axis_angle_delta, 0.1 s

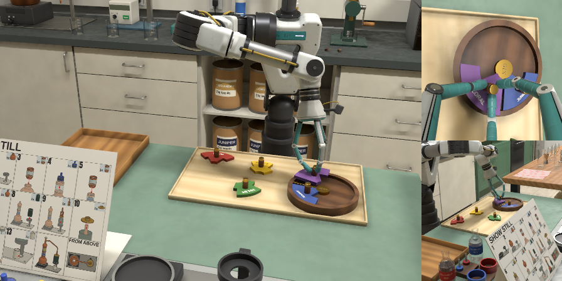R 520 61 834, 36 11 -93, 71 -68 19, 16, tips 0 -15 200, 13 7 199, -12 7 200. Camera 1766 -174 1516, -90 -5 -43, -6 100 1

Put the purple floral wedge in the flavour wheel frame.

position: 0.1 0.0 -0.7; rotation: -0.37 0.46 -0.81 0.4; gripper: 0.1; thumb: 0.0 0.4 -0.1; index: -0.1 -0.1 -0.1; middle: 0.4 -0.4 -0.2
